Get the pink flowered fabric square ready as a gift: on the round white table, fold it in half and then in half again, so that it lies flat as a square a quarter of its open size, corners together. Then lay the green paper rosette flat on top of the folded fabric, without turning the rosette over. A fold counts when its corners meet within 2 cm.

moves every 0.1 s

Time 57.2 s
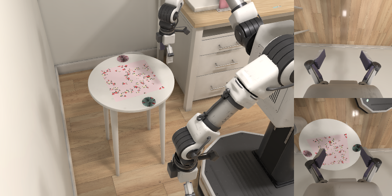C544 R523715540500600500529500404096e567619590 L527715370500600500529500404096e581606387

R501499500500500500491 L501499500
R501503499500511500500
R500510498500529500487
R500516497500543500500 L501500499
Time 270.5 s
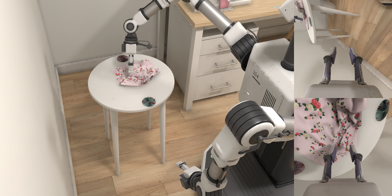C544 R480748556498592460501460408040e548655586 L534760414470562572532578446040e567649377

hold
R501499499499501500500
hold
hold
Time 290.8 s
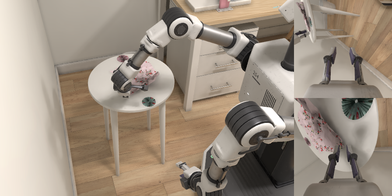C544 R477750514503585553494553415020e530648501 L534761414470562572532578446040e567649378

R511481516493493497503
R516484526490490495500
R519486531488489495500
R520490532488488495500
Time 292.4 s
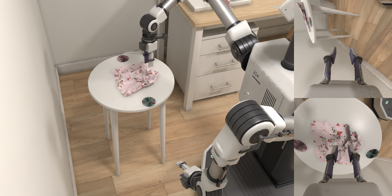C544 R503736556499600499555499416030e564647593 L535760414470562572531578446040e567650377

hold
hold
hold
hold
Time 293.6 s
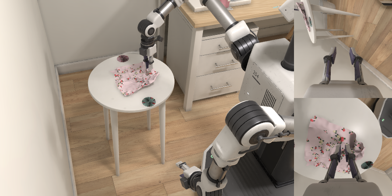C544 R503746559505600496576494435012e561654596 L534760414470562572532578446040e567650377

hold
hold
R501499500
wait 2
R504507502499504499500
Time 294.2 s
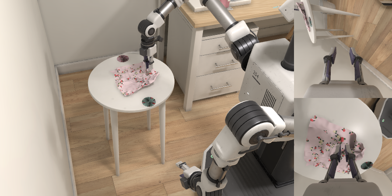C544 R503746559505600496576494436012e561654596 L534760414470562572532578446040e567650377

R506515504498507497500
R506521504498507497500
R504521502498504498500
R503518500499502500500
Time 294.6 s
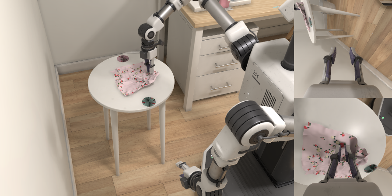C544 R505752561507599493571490430012e560659598 L534760414470562572532578446040e567650378

R502514500
R502507500
R502503499500500500509
R503503498
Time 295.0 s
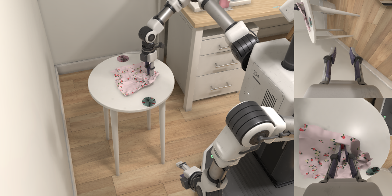C544 R505757561507599492570490430014e559660598 L535760414470562572531578446040e566650377

R504503497500500500516
R506502496
R506501495501500500508
R506501495
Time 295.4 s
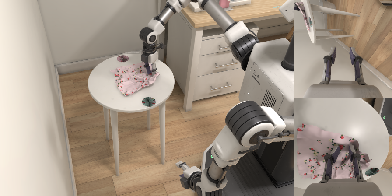C544 R506757559507600493570490429037e559660598 L534761414470562572532578446040e566650378

R506501495500500500508
R506501495500500501500
R506500496500500501509
R506501495
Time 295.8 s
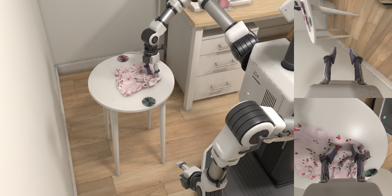C544 R508757558506600494570492429056e560660598 L534760414470562572532578446040e567650378

R506501495500500500508
R506502495
R506501496500500500509
R506502496500500500500
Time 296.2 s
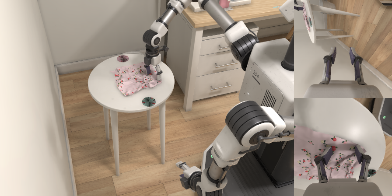C544 R510758556505600494570492429075e560660598 L534760414470562572532578446040e567650378

R506502496501500500509
R506503495
R506503495500500500509
R506504495
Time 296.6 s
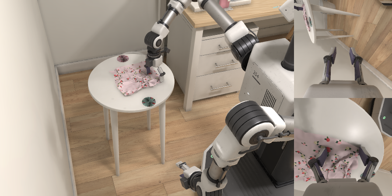C544 R511759554505600496570493429089e559660597 L534760414470562572532578446040e567650378

R505503496500500501500
R504502497
hold
hold
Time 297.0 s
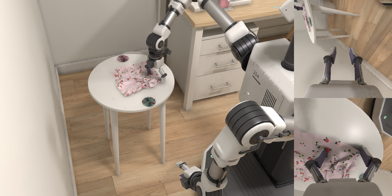C544 R512760553503600496570495429095e559660597 L535760414470562572532578446040e566650378

R502494500
R502487500
R502482500
R501481499
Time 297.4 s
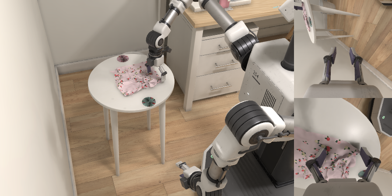C544 R512757553504600496570494429094e561660599 L534761414471562572532578446040e567650378

R500481496501502501500
R499480495502504501500
R498479491503507502500
R497480490503508503500
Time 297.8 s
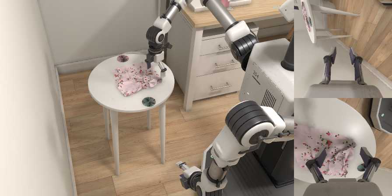C544 R512749551502600498567497425094e562654596 L534760414470562572532578446040e567650377

R498487492
R500494497501502501500
hold
hold
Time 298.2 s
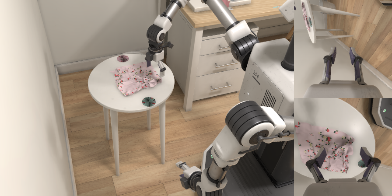C544 R511746549500600500563500422094e561649593 L534760414470562572532578446040e567650378

hold
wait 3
R501499499
hold
hold
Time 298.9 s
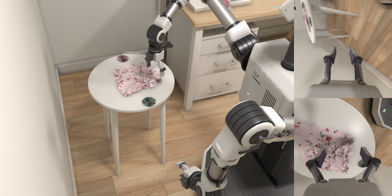C544 R511746549500600500563500422094e561649593 L534760414470562572532578446040e567650378

hold
R498499497500493500492
R496499495500486499483
R494499493501482499500
